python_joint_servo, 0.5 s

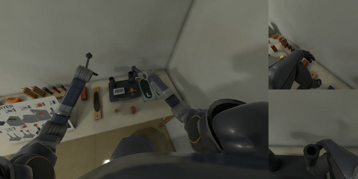R joints 33 36 -56 72 30 -45 47, 638 -114 139, 16 55 -82, 96 -29 0, 41, tips 15 18 124, 24 74 125, 6 74 125, -10 42 56, -22 42 51. L joints 31 45 -59 91 1 -83 102, 632 184 259, 49 -30 -82, -52 -85 0, 63, tips 15 -8 124, 24 -85 126, 6 -86 125, -10 -40 66, -21 -39 60. Torso joints 635. Base. Camera 104 -16 744, 54 -13 -83, -23 -97 0
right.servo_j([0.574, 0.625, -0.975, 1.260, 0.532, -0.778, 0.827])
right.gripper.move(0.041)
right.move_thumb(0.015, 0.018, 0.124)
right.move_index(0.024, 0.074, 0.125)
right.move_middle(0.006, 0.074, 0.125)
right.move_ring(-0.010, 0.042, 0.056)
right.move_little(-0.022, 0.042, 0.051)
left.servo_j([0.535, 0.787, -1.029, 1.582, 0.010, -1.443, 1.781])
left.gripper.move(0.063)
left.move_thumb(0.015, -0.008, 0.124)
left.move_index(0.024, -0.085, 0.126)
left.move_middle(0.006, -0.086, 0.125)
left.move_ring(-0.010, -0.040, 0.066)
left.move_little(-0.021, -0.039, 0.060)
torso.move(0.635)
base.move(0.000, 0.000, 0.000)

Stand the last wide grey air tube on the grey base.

right.servo_j([0.559, 0.619, -0.976, 1.229, 0.515, -0.756, 0.826])
right.gripper.move(0.027)
right.move_thumb(0.016, 0.038, 0.120)
right.move_index(0.023, 0.064, 0.123)
right.move_middle(0.006, 0.065, 0.122)
right.move_ring(-0.011, 0.043, 0.056)
right.move_little(-0.021, 0.042, 0.051)
